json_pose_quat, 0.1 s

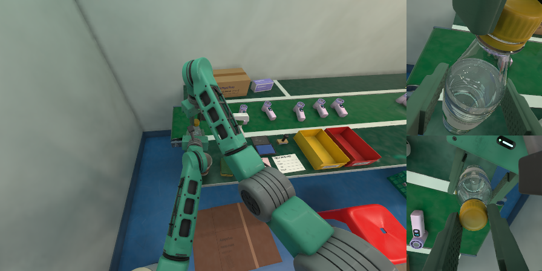R 683 -197 260, 16 1 -99, -20 98 -2, 31. L 703 -201 179, 86 -38 -34, -43 -90 -7, 61. Base. Head -26 50. Camera 269 -34 698, 58 -28 -77, -44 -90 0
{"right": {"position": [0.683, -0.197, 0.260], "rotation": [0.079, -0.101, 0.992, -0.003], "gripper": 0.031}, "left": {"position": [0.703, -0.201, 0.179], "rotation": [0.097, 0.795, -0.202, 0.564], "gripper": 0.061}, "base": [0.000, 0.000, 0.000], "head": [-0.452, 0.875]}

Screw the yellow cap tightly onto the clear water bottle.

{"right": {"position": [0.683, -0.197, 0.258], "rotation": [0.078, 0.070, 0.994, 0.009], "gripper": 0.001}, "left": {"position": [0.703, -0.200, 0.182], "rotation": [0.091, 0.795, -0.193, 0.568], "gripper": 0.055}, "head": [-0.450, 0.875]}
